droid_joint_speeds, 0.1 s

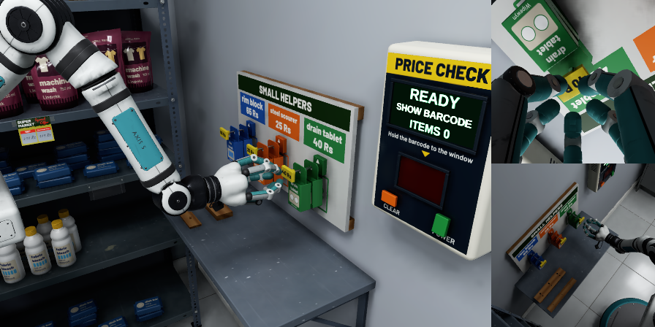R joints 35 40 116 -30 -65 12, 681 -300 252, 99 -15 -7, 7 -1 100, 28, tips 0 -23 146, 20 -6 147, 12 18 147, -13 17 146, -21 -7 147. Torso joints 735. Base. Camera 120 -956 663, 54 74 -40, 80 -60 -3

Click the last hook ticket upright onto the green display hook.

[0.07, -0.57, 0.33, -0.33, 0.79, 0.29, 0.69, 0.000, -0.034, 0.000, 0.034, -0.010, 0.000, 0.018, 0.030, 0.000, -0.023, 0.026, 0.000, -0.031, -0.010, -0.001, -0.001, 0.000, 0.000, 0.00]
